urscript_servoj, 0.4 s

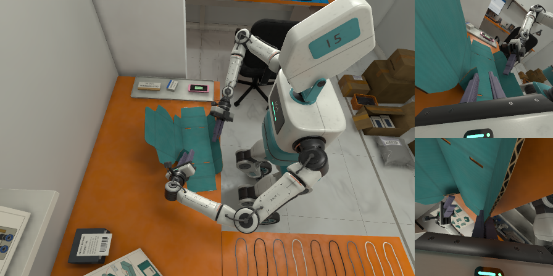R joints 87 57 -126 125 -27 -1 51, 369 -33 785, 23 84 -50, -82 -11 -56, 3. L joints 60 37 -68 66 -48 75 -50, 503 69 813, -20 -88 -43, -80 -11 59, 30. Torso joints 268. Base. Camera 461 603 1793, -4 -54 -84, -100 -1 5
servoj([1.5123, 0.9978, -2.2031, 2.1850, -0.4784, -0.0152, 0.8883]) # right
rq_move(250) # right
servoj([1.0405, 0.6388, -1.1820, 1.1510, -0.8295, 1.3052, -0.8731]) # left
rq_move(196) # left
set_torso([0.268])
set_base([0.000, 0.000, 0.0000])

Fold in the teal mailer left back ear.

servoj([1.5124, 0.9961, -2.2005, 2.1793, -0.4765, -0.0022, 0.8891]) # right
rq_move(255) # right
servoj([1.0037, 0.7628, -1.1612, 1.2953, -0.8145, 1.2905, -0.8549]) # left
set_base([0.000, 0.000, -0.0004])
